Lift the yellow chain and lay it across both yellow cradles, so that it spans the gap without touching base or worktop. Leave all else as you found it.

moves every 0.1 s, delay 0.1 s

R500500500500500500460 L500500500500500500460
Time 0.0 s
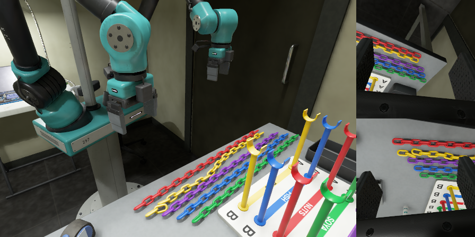C529 R475562359500600500557500582094 L540562451500600499557500582094

R502502497500497500460 L507503497500505500460
R504506493500491500460 L517507492500513500460
R507513488500483500460 L530513486500523500462
R510518484500476500500 L542518481500532500500
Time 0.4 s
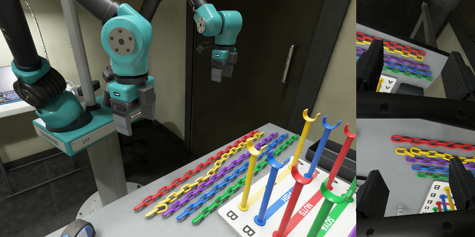C529 R476565356501600500545500589066 L547565448500600499572500570063

R512523482500472500500 L547524478500538500500
R511526482500471500500 L547527478500541500500
R511529482500470500500 L545530479500543500500
R511533482500467500500 L545534480500545500500
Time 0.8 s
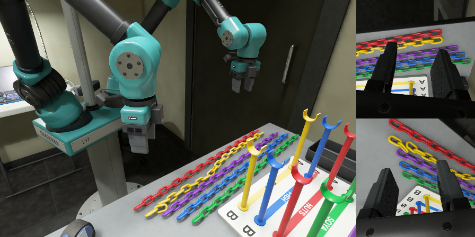C529 R482577348500600500502500600044 L567576438499600500599501516043

R509535484500467500500 L540537482500545499500
R509539486500467500500 L537541483500546499500
R507538488500470500500 L531539486499543500500
R506537490500473500500 L526538488499539500500
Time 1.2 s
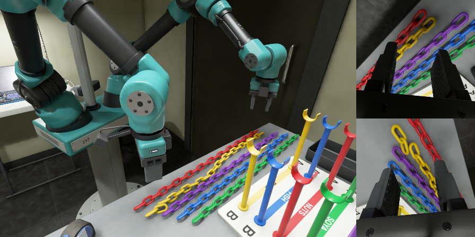C529 R485593342499600500456499590044 L583593431499600500588501452043

R504529494500479499500 L517530492500530499500
R503522496500484499500 L511523494500522499500
R501513497500490500500 L507513497500513499500
L503505499
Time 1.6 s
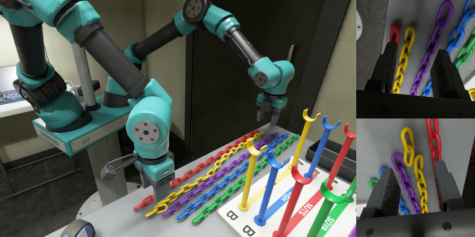C529 R487603340500600501435499576044 L589603429500600500566500425043

hold
hold
R501500501499500500477 L499501499499500500479
R504502504 L495506495498500499500
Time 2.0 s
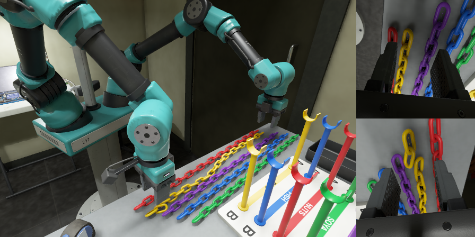C529 R487603340500600500434500576044 L589603429500600500566500424042

R508504507 L491511490496500497500
R510506508 L490514489495500496500
R509506507 L493513492495500496500
R508506507 L496513495495500496500
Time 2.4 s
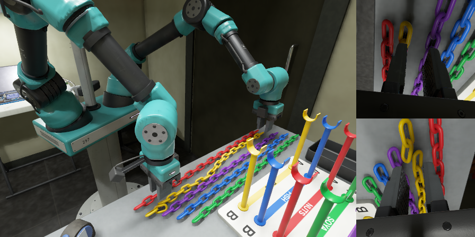C529 R490605343499600500434500575021 L586608425505600494565493425022

R507505506 L498513497496500496500
R507505506 L499512499
R506506505 L500510499499500499500
R505506504 L502506498
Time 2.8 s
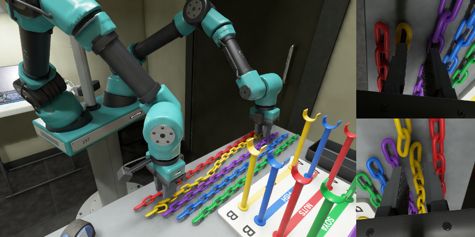C529 R493608346500600500434500575021 L585613424509599490565486425023

R504505503 L503503496
R503505503 L504504495
R503506502 L504503496
R502506502 L502499498501500502500
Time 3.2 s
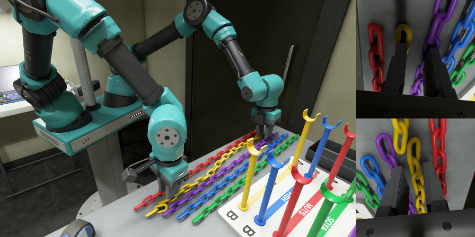C529 R495610347500600500434500576021 L586613422509599490565486425023

R502506501 L498496501504500503500
R501506501 L495497506507500505500
R501506501 L492501509508500507500
R500507500 L494507507505500505500
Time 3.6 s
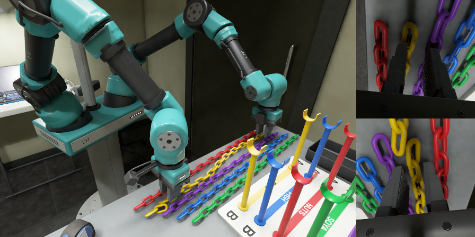C529 R496613348500600500434500575021 L584613424501600498565498424022

R500510500 L498510502
R500511500 L500511501
R500510500 L500510500
R500506500 L500506500
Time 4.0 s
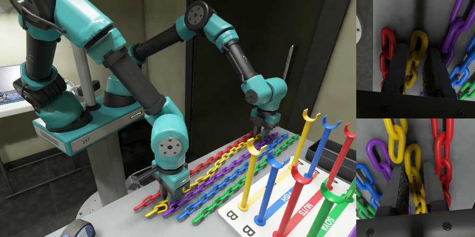C529 R496616347499600500434500575021 L584616425500600500565500424022

hold
R500500500
hold
R500500500500500500479 L500500500500500500477
hold
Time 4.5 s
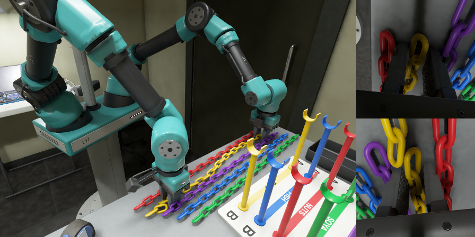C529 R496617347500600500434500575021 L584617425500600500565500424017

hold
hold
hold
hold
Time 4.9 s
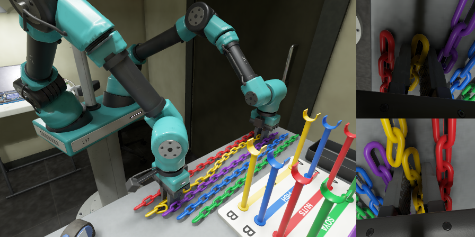C529 R496617347500600500434500575015 L584617425500600500565500424015

R500499500 L500499500
R500494500 L500494500
R500486500 L500487500
R500476499500500499500 L501476499499500499500
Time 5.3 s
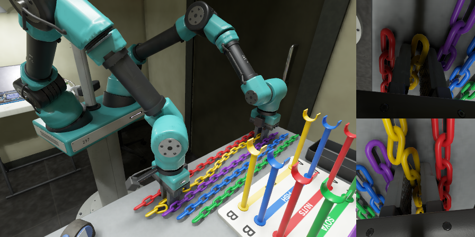C529 R496614347500600500434500575015 L584615425500600500565500424015

R501468499498500498500 L502467499498500498500
R503459498495501496500 L503458497495501496500
R505453498492501494500 L504453496492501494500
R505451497491501493500 L506451494491501493500
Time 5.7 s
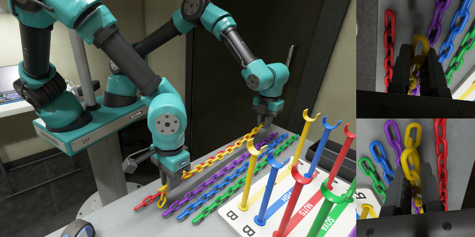C529 R497598347505600493435509576015 L585598424506600493564490424015

R507450495490501492500 L508450493491501493500
R510451494490501492500 L511450491490501492500
R512451493490502492500 L513450489489502492500
R515452491489502491500 L516452486489502492500
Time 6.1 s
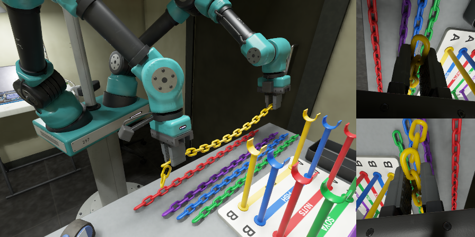C529 R501576345517596478439527574015 L589576420517596478561472426015

R518454489489501491500 L519454484489501491500
R521458488489501491500 L523458482489501491500
R525460486488501491500 L526460478488502491500
R528467484488501491500 L529466474488502491500
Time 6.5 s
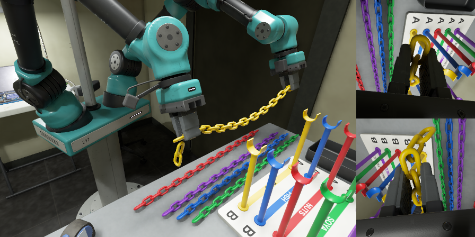C529 R510557339528588462445548569015 L599557412528588462554453430015

R530472483488502490500 L532471472488501490500
R530480483490501491500 L532480473489501491500
R528486484491501493500 L530487475491501493500
R523492487493501494500 L525493479493501494500
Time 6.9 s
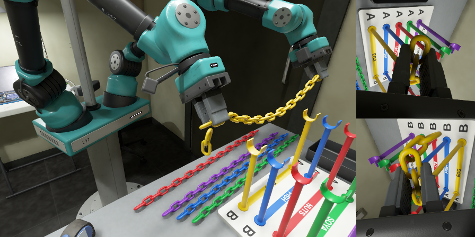C529 R521548333537578450453562562015 L611548402537578450547438437015

R519496489494501495500 L521496482494501495500
R514498492496500496500 L515498488495500497500
R510500495497500498500 L510500492497500498500
R505499497 L505499496
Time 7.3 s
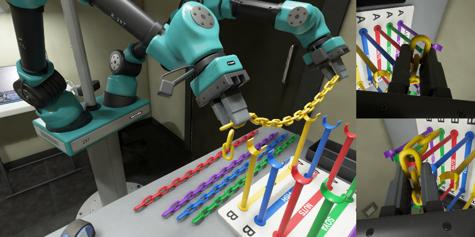C529 R529546329541571443458570557015 L619546395541571443542430442015

hold
hold
L500500500
hold
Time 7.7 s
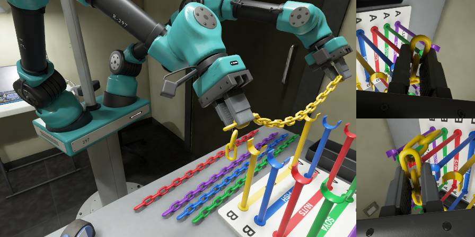C529 R529546328541571443458571557015 L620546395541571443542430442015

hold
hold
hold
hold
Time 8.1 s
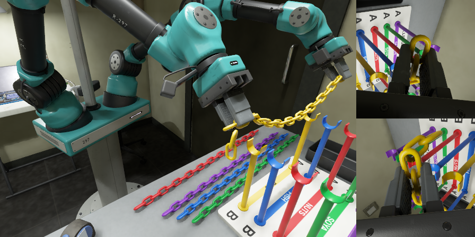C529 R529546328541571443458571557015 L620546395541571443542430442015

hold
hold
hold
R499506499501500500500 L500506501
R498512498502499501500 L500512502501499501500
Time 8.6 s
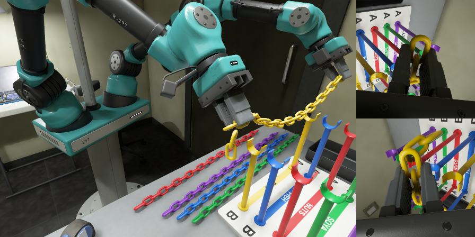C529 R529546328541571443458570557015 L619546395541571443542430442015

R498518498502499501500 L500518502502499502500
R498522499502500501500 L499522502
R499524499 L500524501502500501500
R500523500501500501500 L500524501
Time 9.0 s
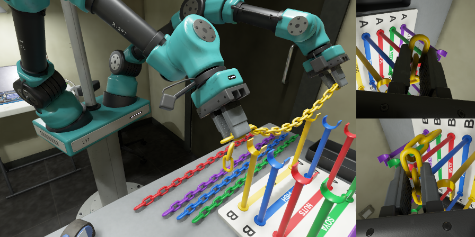C529 R528555328541573445457568559015 L619555396541573445544432441015

R500524500502500501500 L500527500501500502500
R500523501 L499529500500500503500
R501523500503500500500 L496534497499500504500
R502521502503499499500 L493535496499500505500
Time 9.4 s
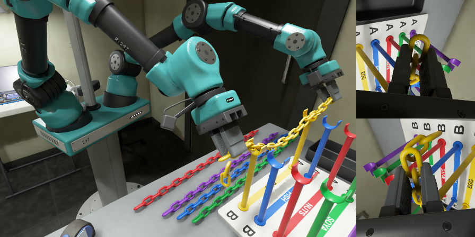C529 R528565328540575447456566560015 L619567395538575446546434441015

R504520503504499499500 L490536493499500507500
R505517504504500499500 L486533490498500507500
R507515505504500500500 L482531487498500506500
R507512506503500500500 L480527486499501506500
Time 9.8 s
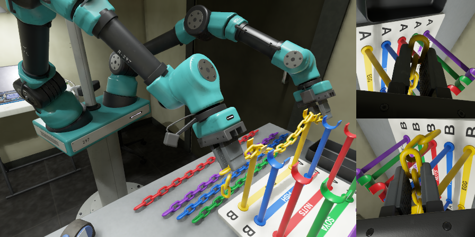C529 R530573329541577452456563564015 L614582392531577444552437442015

R507509505502500499500 L481520487499501505500
R505505504502500499500 L486513490499500503500
R503503502 L492506494
R501501501 L497503498500500501500
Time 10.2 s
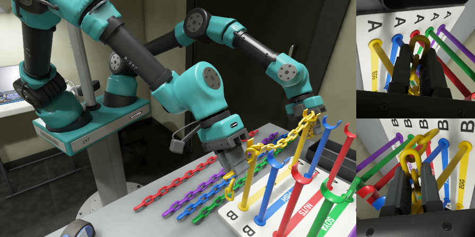C529 R533576331542579454457561566015 L607590387526578443555439443015

hold
hold
hold
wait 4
R500500500500500500540 L500499500500500500540
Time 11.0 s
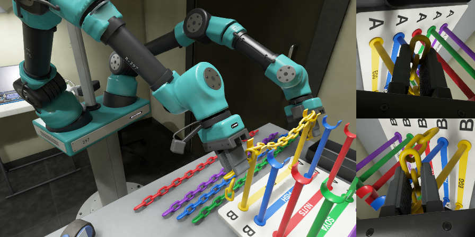C529 R533577331542579454457561566015 L607590386526578443556439443015

R499498501500500500540 L500498501500500500540
R496494504500500500540 L498494505500500500540
R492489506500500499540 L497488510500500499540
R484482509500500498540 L497478519500500498540
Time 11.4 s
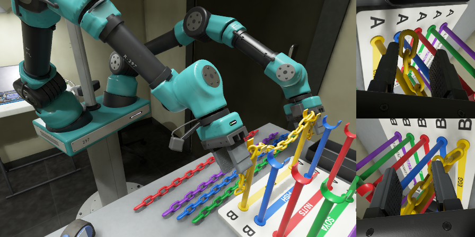C529 R531574333542578454457562566048 L606587389526578442555439443048

R475477511500500497532 L496471527500500498500
R463478509501500497500 L499467535499500498500
R455482505501500497500 L502468539500500498500
R460489502501500497500 L504475534
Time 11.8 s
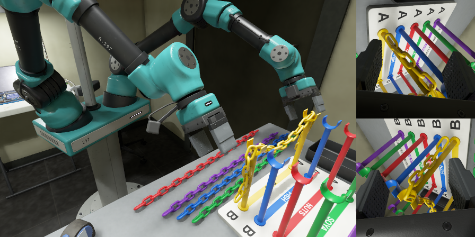C529 R519566336545577455460563566079 L605576401529576442553437444079

R470496499 L503484523500500499500
R484499499 L503493513
R495500500
hold
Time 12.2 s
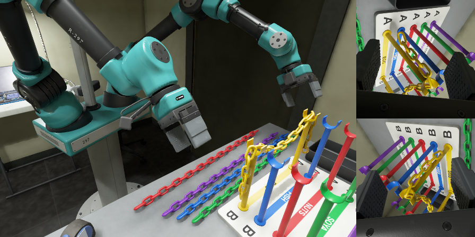C529 R508564336547576455461563567080 L607570409530576442553436444079

L500499499
hold
hold
hold
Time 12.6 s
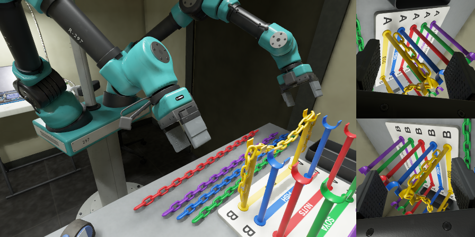C529 R508564336547576455461563567080 L607570409530576442553437443079

hold
hold
hold
hold
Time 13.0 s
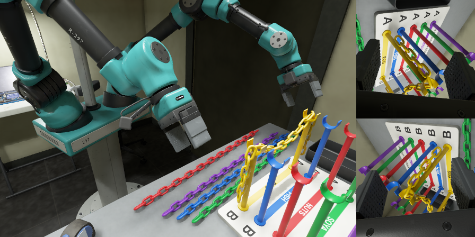C529 R508564336547576455461563567080 L607570409530576442553437443079

hold
hold
hold
hold
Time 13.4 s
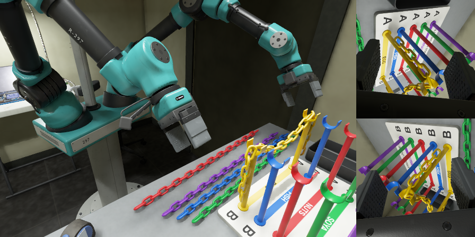C529 R508564336547576455461563567080 L607570409530576442553437443079

hold
hold
hold
hold
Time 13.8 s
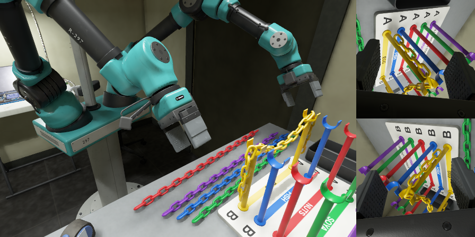C529 R508564336547576455461563567080 L607570409530576442553437443079

hold
hold
hold
hold
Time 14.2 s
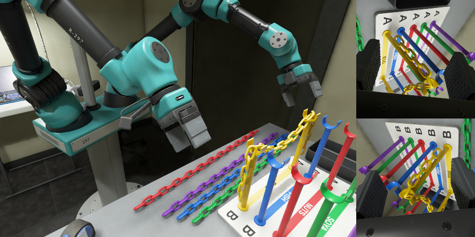C529 R508564336547576455461563567080 L607570409530576442553437443079

hold
hold
hold
hold
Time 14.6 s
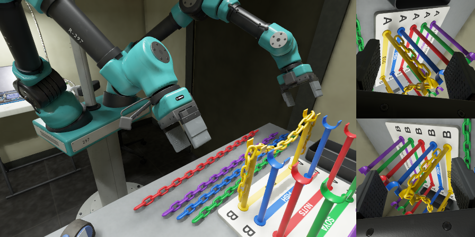C529 R508564336547576455461563567080 L607570409530576442553437443079

hold
hold
hold
hold
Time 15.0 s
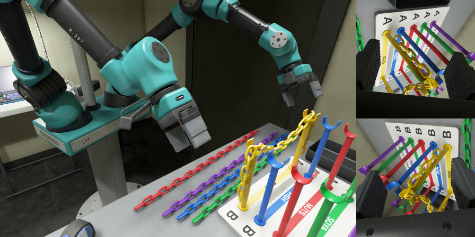C529 R508564336547576455461563567080 L607570409530576442553437443079

done
